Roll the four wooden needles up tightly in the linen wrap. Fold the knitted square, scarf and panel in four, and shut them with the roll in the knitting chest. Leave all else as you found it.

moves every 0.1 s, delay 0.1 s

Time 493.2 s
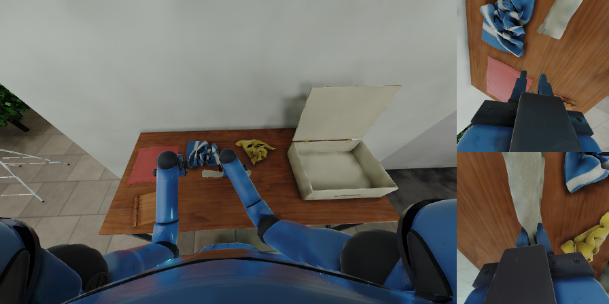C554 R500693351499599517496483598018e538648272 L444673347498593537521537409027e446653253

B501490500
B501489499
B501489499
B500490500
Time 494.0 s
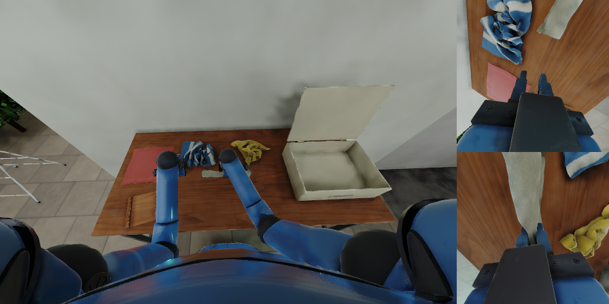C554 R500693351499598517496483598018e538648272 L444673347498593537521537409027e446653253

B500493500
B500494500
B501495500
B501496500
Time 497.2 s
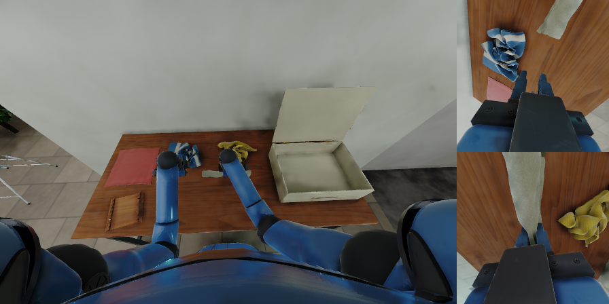C554 R499693351499599517496483598018e538648272 L443673347498593537521537409027e446653253

B500494500
B500495500
B501496500
B501497500
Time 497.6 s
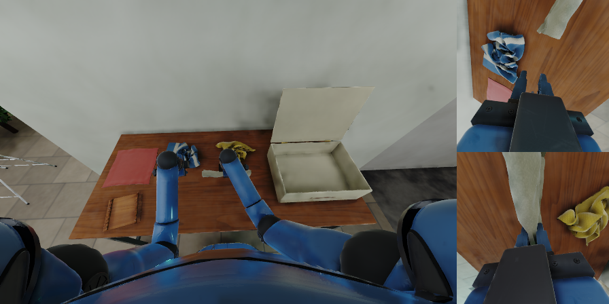C554 R500693351499598517496483598018e538648272 L443673347498593537521537409027e446653254

hold
B500499500
hold
B500498500
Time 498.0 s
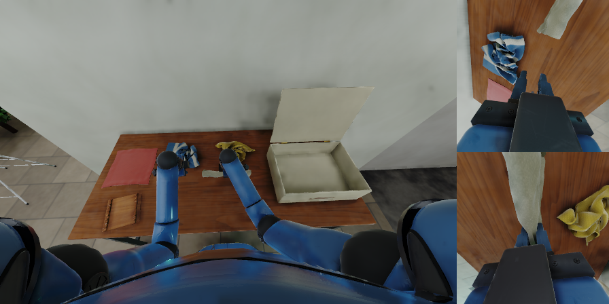C554 R500693351499599517496483598018e539648272 L444673347499593537521537409027e446653253

B500498500
B500497500
B500496500
B500494500
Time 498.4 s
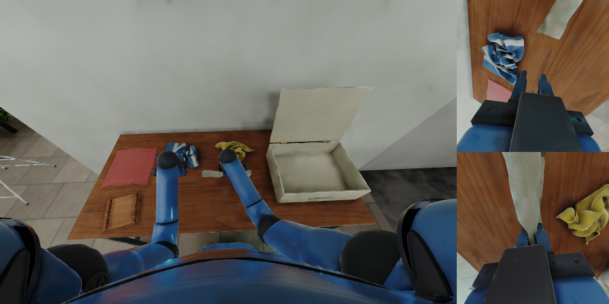C554 R500693351499599517496483598018e539648272 L444673347499593537521537409027e446653253

B501493500
B501493499
B501492499
B500491500
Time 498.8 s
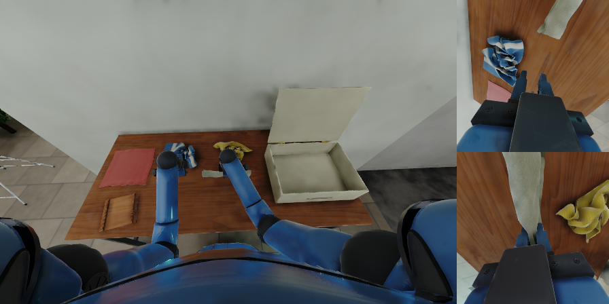C554 R500693351499599517496483598018e538648272 L444673347498593537521537409027e446653253

B500491500
B501491500
B501490500
B501489500
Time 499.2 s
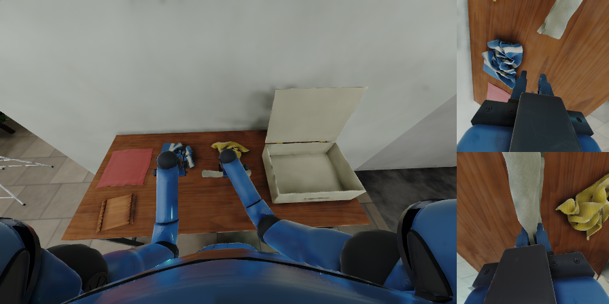C554 R500693351499598517496483598018e538648272 L444673347498593537521537409027e446653254

B501489500
B501490500
B501490500
B501490500
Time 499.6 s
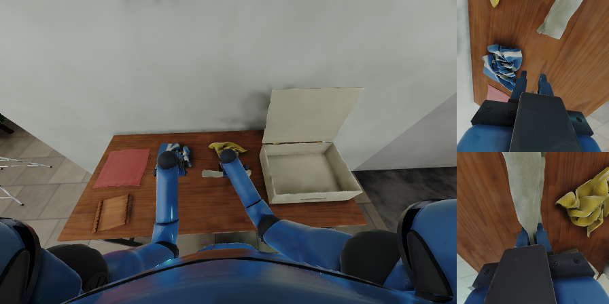C554 R499693351499599517496483598018e538648272 L443673347498593537521537409027e446653253

B501490500
B500490499
B500491499
B501492500
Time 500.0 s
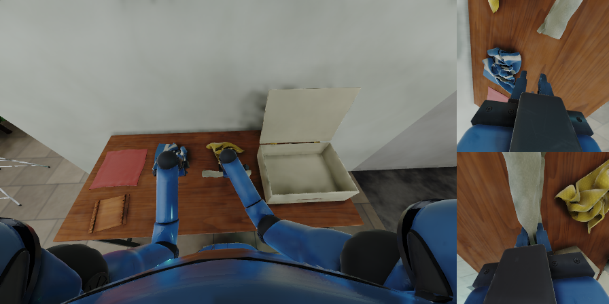C554 R500693351499599517496483598018e538648272 L443673347498593537521537409027e446653253

B501492500
B500492500
B500494500
B501495500
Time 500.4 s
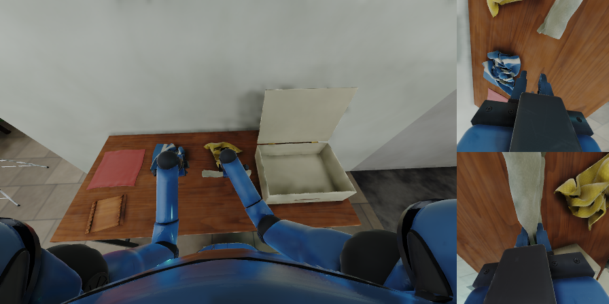C554 R500693351499599517496483598018e538648272 L444673347498593537521537409027e446653253

B501496500
B500497500
B500498500
hold
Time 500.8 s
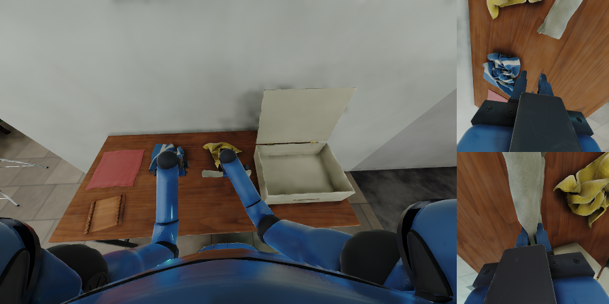C554 R500693351499599517496483598018e538648272 L444673347498593537521537409027e446653253

B500497500
B500494500
B501492500
hold
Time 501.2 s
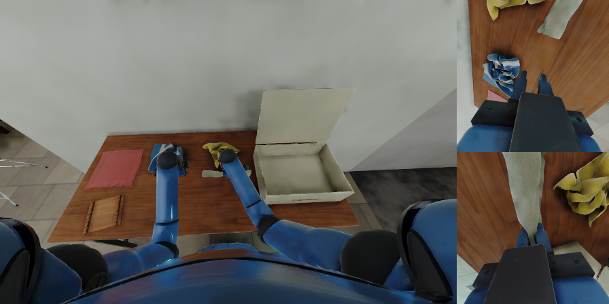C554 R500693351499598517496483598018e539648272 L444673347499593537521537409027e447653254

hold
hold
hold
hold
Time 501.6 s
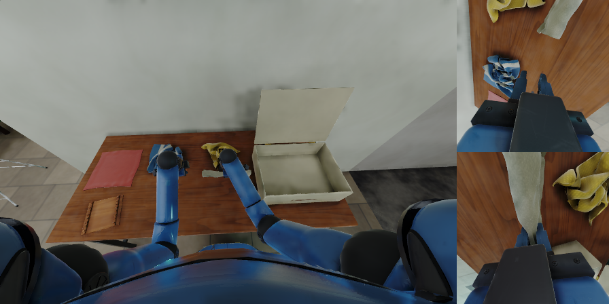C554 R500693351499599517496483598018e539648272 L444673347498593537521537409027e446653253

hold
hold
hold
hold
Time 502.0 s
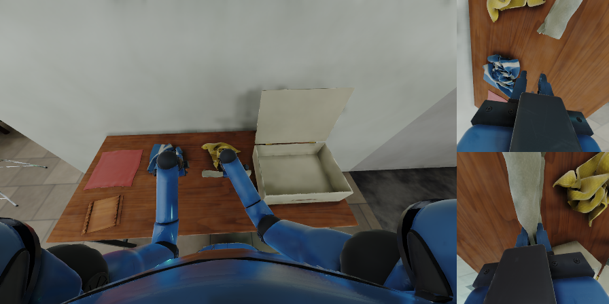C554 R499693351499598517496483598018e538648272 L443673347498593537521537409027e446653253

hold
R499493500501500500500
R500487500502500500500
R501480500503500500500
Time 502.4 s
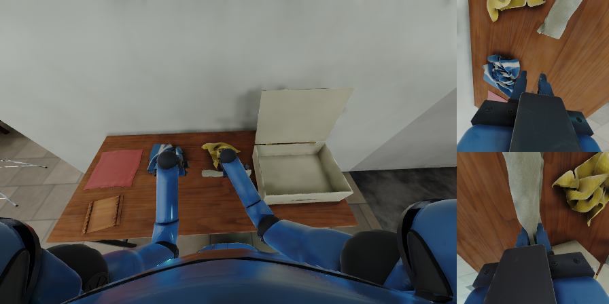C554 R500691351499598519496481598018e539648272 L444673347499593537521537409027e446653253

R502475500504500500500
R501470501505499500500
R501467501506499500500
R501466501506500500500
